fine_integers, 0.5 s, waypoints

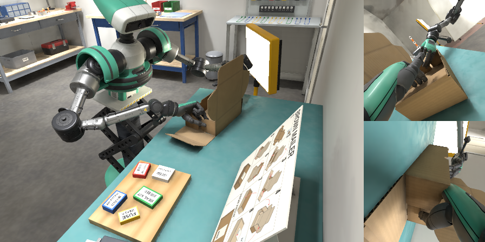R 544 -103 42, 86 7 -50, -4 100 7, 0, tips 14 40 123, 24 51 126, 6 51 124, -10 43 56, -22 41 51. L 534 115 66, -2 -50 -87, 4 87 -50, 0, tips 55 -104 75, 20 -76 126, 4 -78 125, -13 -78 122, -33 -79 109. Base. Camera 972 -897 616, -48 70 -53, 84 54 -5
54404,-10315,4241,-52,20982,950,0,1422,4020,12271,2360,5148,12607,647,5103,12401,-999,4256,5623,-2173,4145,5134,53374,11526,6573,-649,-30221,8072,0,5517,-10386,7478,2044,-7607,12563,402,-7817,12499,-1271,-7796,12178,-3310,-7879,10936,0,0,0

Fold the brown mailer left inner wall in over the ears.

55042,-10606,2498,-77,21041,794,8,2181,7867,9941,1690,2720,11372,404,3263,11263,-1045,4208,5662,-2109,4059,5215,53310,10386,4739,-766,-30305,7493,0,5529,-10401,7493,2239,-7250,12464,400,-7764,12517,-1274,-7781,12176,-3371,-7846,10943,-13,-1,-1
